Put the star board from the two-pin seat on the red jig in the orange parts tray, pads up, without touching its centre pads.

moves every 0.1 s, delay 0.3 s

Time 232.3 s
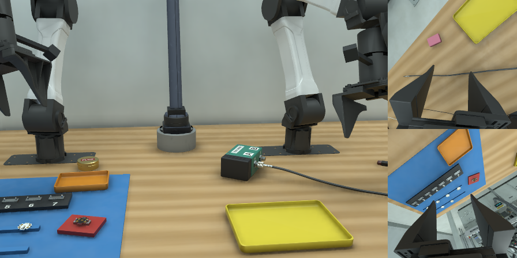C516 R424540426515592465598480491075 L575550419495590457438531572075

hold
R504501496498495501500
R510502491495487503500
R519504479488474505500
R528505465480460507500
R537506452472447506500
R546508443467436503464
R552512439467430499500
R554519439470429497500
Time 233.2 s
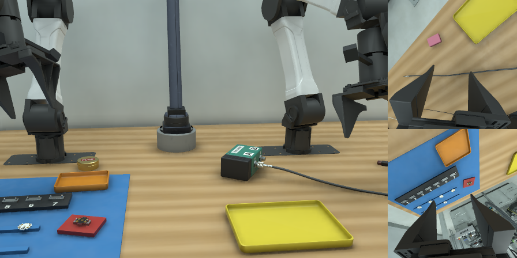C516 R429542424520591463598483510075 L575550419495590457438531572075

R552527443475434495500
R547534449481442494500
R541538458486452494500
R535537466491463495500
R528531476493474496500
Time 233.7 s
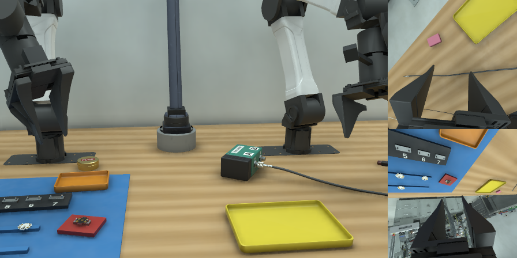C516 R444550407546582465566495575039 L575550419495590457438531572075

R520524484496482497500
R514516491
hold
hold
hold
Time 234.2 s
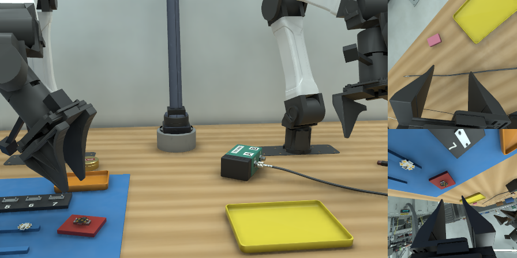C516 R454565397560578483529498596039 L575550419495590457438531572075

R503500498
R504504496497497498500
R505509494495495498500
R507513491493491497500
R509515489491489496500
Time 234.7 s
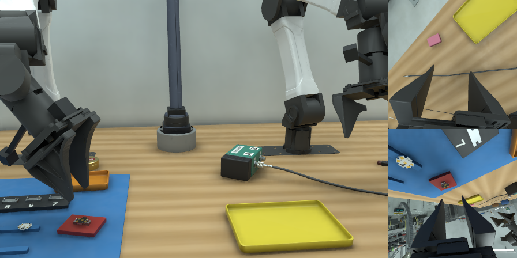C516 R456567395562577485524500597039 L575550419495590457438531572075

R508516489491488496500
R507516491492489496500
R506514493
R505512495496494497500
R504509497
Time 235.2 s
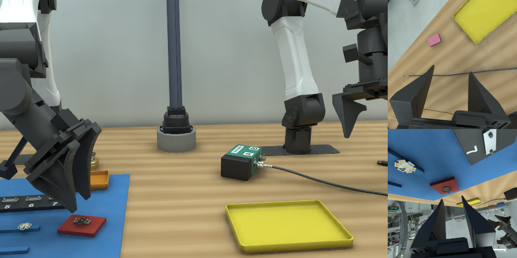C516 R457572394564576486518503598039 L575550419495590457438531572075

R503506497498498498500
hold
hold
hold
hold
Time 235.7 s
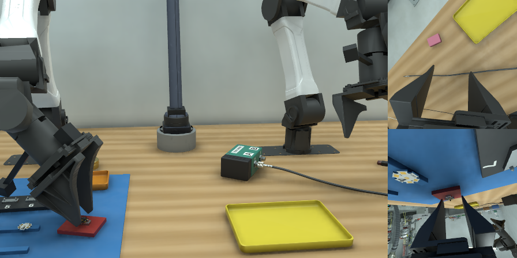C516 R458577393566574488512506599039 L575550419495590457438531572075

R501500498500499499493
R500500496500499499478
R500499496
hold
hold
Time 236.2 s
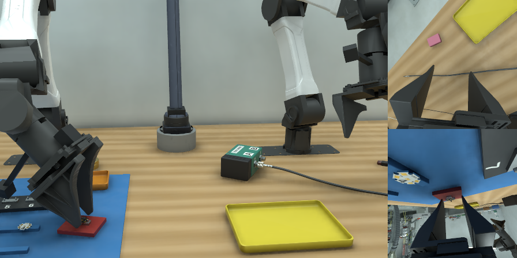C516 R458577393566574487512507599035 L575550419495590457438531572075

R501500500500499499497
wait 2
R501495500
R501490502
R499481509
R497474518501498499500
R492472535502498498500
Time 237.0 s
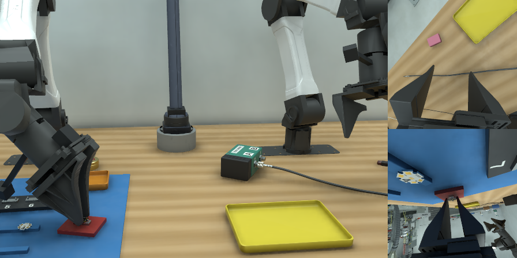C516 R458577392566574487512507599019 L575550419495590457438531572075

R487476551504498498500
R483483568505498498500
R481490576505498498500
R482496578
R483501574503498498500
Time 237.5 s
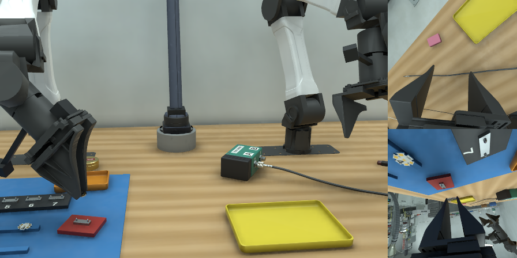C516 R456567399567572485512509599019 L575550419495590457438531572075

R486505564502498498500
R489509554501498498500
R492513542
R494515531
R496512520
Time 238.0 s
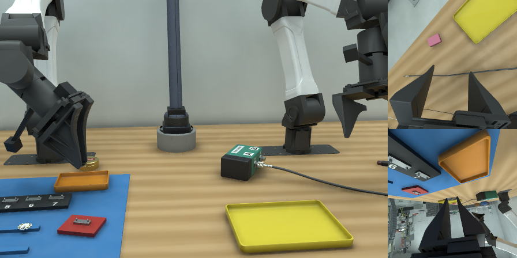C516 R449565424569571486511508599019 L575550419495590457438531572075

hold
hold
hold
R501505501
R501510499500499499500
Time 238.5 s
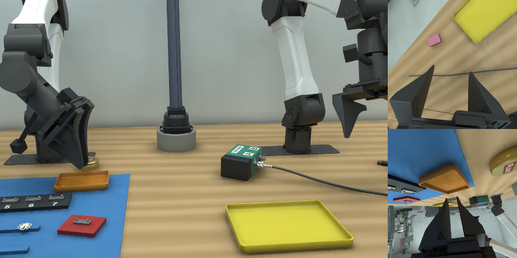C516 R447570434569571487511507599019 L575550419495590457438531572075

R501515497498499499500
R503515494
R503514493
R503511493
R502509494
R502506495
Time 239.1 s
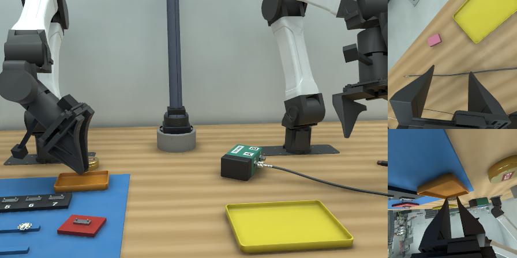C516 R447574435569572489510505599019 L575550419495590457438531572075

R502504496498499499500
hold
hold
hold
R500500498499500500517
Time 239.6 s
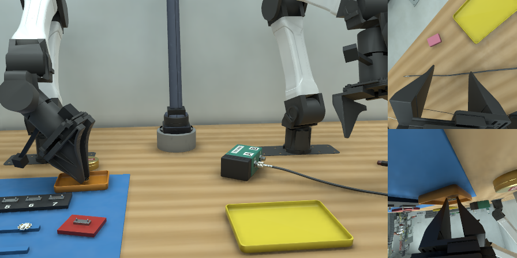C516 R447578434569571488510507599019 L575550419495590457438531572075

hold
hold
hold
hold
R499495499
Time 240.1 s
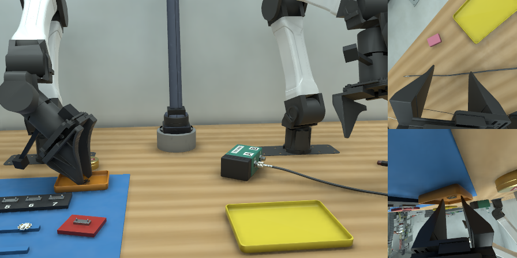C516 R447578434570571488510507599036 L575550419495590457438531572075

R499488499
R497477500
R496469502
R493463506
R491461510
R489464513
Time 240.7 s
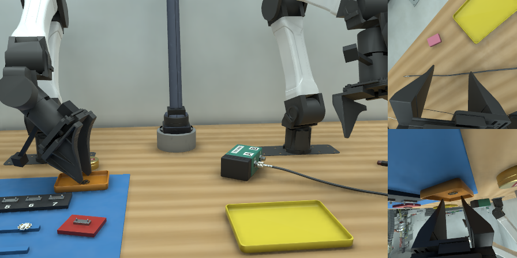C516 R447575432570570486511509599036 L575550419495590457438531572075

R490471515
R493482516
hold
hold
hold
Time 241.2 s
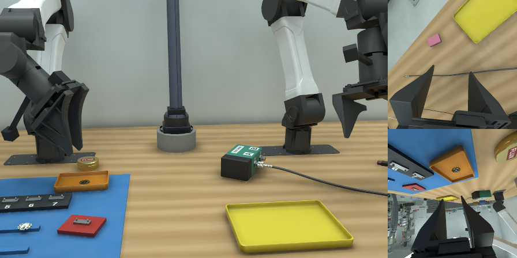C516 R444560431569570483512512598036 L575550419495590457438531572075

R501498504501498499500
hold
hold
hold
hold
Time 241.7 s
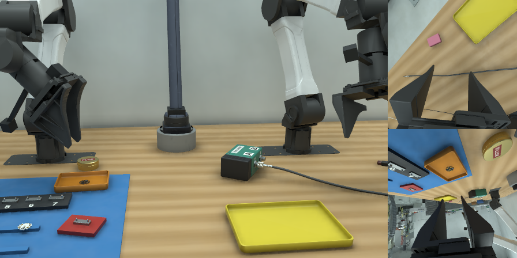C516 R443558434569571487511508599036 L575550419495590457438531572075

hold
hold
hold
hold
hold
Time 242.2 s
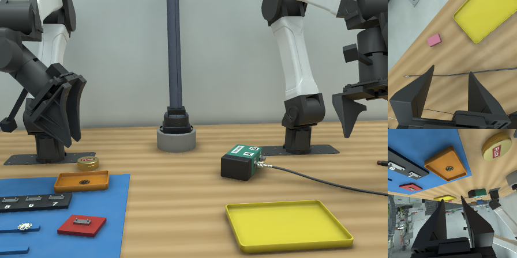C516 R443558434569571487510508599036 L575550419495590457438531572075

hold
hold
hold
hold
hold
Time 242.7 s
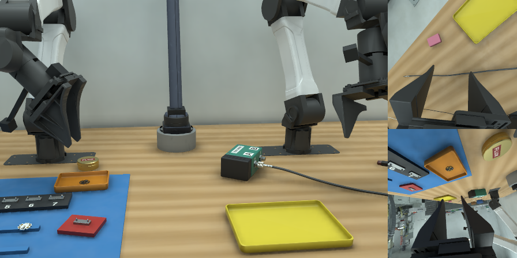C516 R443558434569571487510508599036 L575550419495590457438531572075

done
